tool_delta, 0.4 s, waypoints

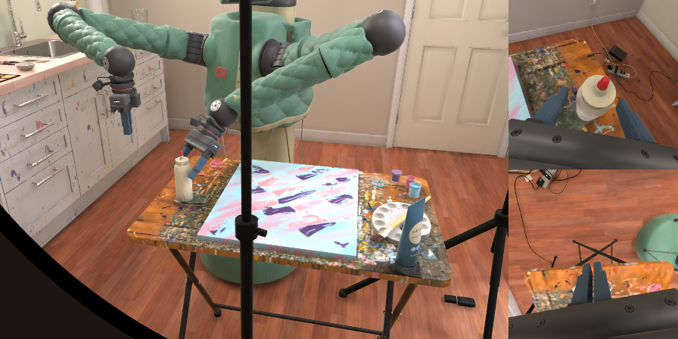R -385 475 1274, 0 100 0, 7 0 100, 5. L -205 566 1183, -55 71 -45, -63 0 77, 75. Camera 667, 0 43 90, 100 0 0

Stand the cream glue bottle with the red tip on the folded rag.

R499500500499500500503 L505504435500500500500
